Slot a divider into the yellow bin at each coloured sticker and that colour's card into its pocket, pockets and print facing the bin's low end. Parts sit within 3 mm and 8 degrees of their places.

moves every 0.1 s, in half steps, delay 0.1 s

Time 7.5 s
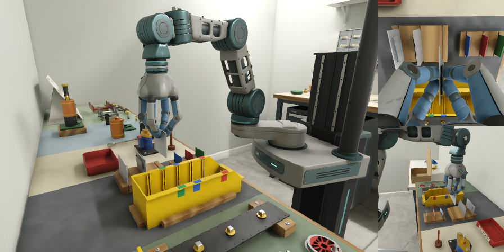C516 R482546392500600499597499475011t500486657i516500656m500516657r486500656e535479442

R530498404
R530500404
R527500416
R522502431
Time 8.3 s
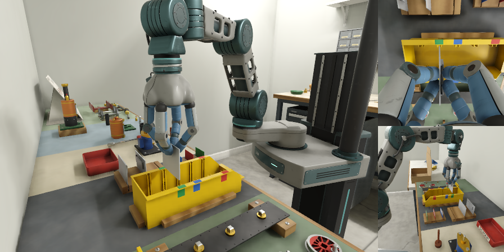C516 R491546364501600500597499475011t500486657i516500656m500516657r486500656e534483421

hold
R500506500502498498500
R498510498504498496500
R498514496
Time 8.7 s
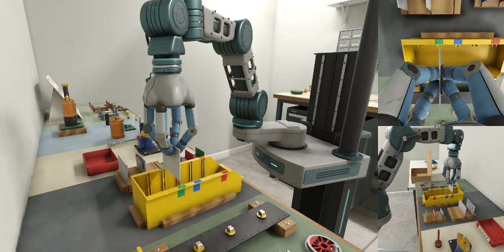C516 R491546364502600501597499476011t500486657i516500656m500516657r486500656e534484421

R500514498
R500516502e496508506
R500518502
R500524500m501486493
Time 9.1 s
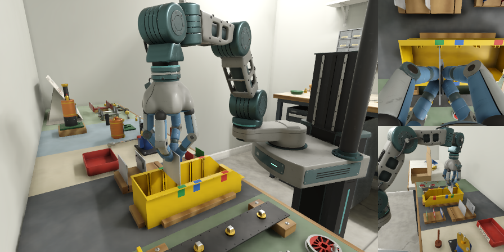C516 R491550363502600502597498476011t500486657i516500656m500516657r486500656e533485420

R502532500m501486493
R500540500m501486493
R500544502m501486493
R500542500m502486493
